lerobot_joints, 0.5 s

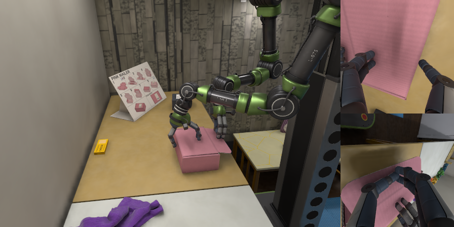R joints -28 -20 115 -4 -85 -64, 353 -13 82, 10 65 -75, -13 76 64, 0, tips 0 -4 143, 12 4 146, -12 3 146. L joints -29 11 87 -15 -75 -146, 514 2 83, -23 -2 -97, 97 7 -23, 95, tips 0 57 145, 12 -55 146, -12 -56 147. Torso joints 731. Base. Camera 665 873 643, -9 -90 -43, -99 11 -4
{"right_j1.pos": -27.9, "right_j2.pos": -20.3, "right_j3.pos": 114.9, "right_j4.pos": -4.3, "right_j5.pos": -85.4, "right_j6.pos": -64.1, "right_grip.pos": 0, "right_thumb_x.pos": 0.0, "right_thumb_y.pos": -4.2, "right_thumb_z.pos": 142.7, "right_index_x.pos": 11.5, "right_index_y.pos": 3.9, "right_index_z.pos": 146.3, "right_middle_x.pos": -11.5, "right_middle_y.pos": 3.1, "right_middle_z.pos": 146.2, "left_j1.pos": -28.9, "left_j2.pos": 10.9, "left_j3.pos": 87.3, "left_j4.pos": -15.0, "left_j5.pos": -74.9, "left_j6.pos": -146.2, "left_grip.pos": 75, "left_thumb_x.pos": 0.0, "left_thumb_y.pos": 56.6, "left_thumb_z.pos": 145.4, "left_index_x.pos": 11.5, "left_index_y.pos": -55.5, "left_index_z.pos": 146.2, "left_middle_x.pos": -11.5, "left_middle_y.pos": -55.7, "left_middle_z.pos": 146.6, "t1.pos": 731.2, "forward.pos": 0.0, "left.pos": 0.0, "turn_left.pos": 0.0}

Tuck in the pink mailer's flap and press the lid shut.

{"right_j1.pos": -30.4, "right_j2.pos": -19.9, "right_j3.pos": 108.6, "right_j4.pos": -3.9, "right_j5.pos": -83.9, "right_j6.pos": -51.6, "right_grip.pos": 0, "right_thumb_x.pos": 0.0, "right_thumb_y.pos": 2.3, "right_thumb_z.pos": 139.9, "right_index_x.pos": 11.5, "right_index_y.pos": -3.5, "right_index_z.pos": 142.5, "right_middle_x.pos": -11.5, "right_middle_y.pos": -4.4, "right_middle_z.pos": 142.8, "left_j1.pos": -28.4, "left_j2.pos": 12.1, "left_j3.pos": 86.1, "left_j4.pos": -13.8, "left_j5.pos": -76.4, "left_j6.pos": -146.9, "left_grip.pos": 76, "left_thumb_x.pos": 0.0, "left_thumb_y.pos": 56.8, "left_thumb_z.pos": 145.9, "left_index_x.pos": 11.5, "left_index_y.pos": -55.1, "left_index_z.pos": 146.2, "left_middle_x.pos": -11.5, "left_middle_y.pos": -55.7, "left_middle_z.pos": 146.6, "t1.pos": 730.8, "forward.pos": 0.1, "left.pos": 0.0, "turn_left.pos": 0.0}
